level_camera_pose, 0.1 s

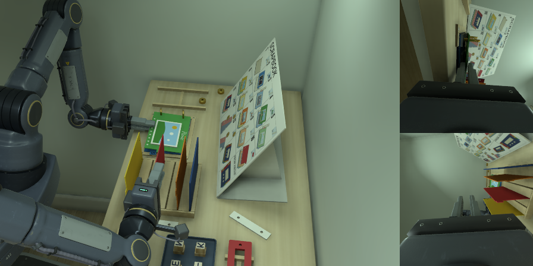R -79 750 719, 20 0 98, 0 100 0, 15. L -137 942 1104, 99 7 -11, 7 -100 -1, 7. Base. Camera 966, 1 66 75, 100 -2 0
R480687430520500598500600500015 L466736526599507489507400499007 B500500500

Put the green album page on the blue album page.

R480688430 L465736526599507489507400499016
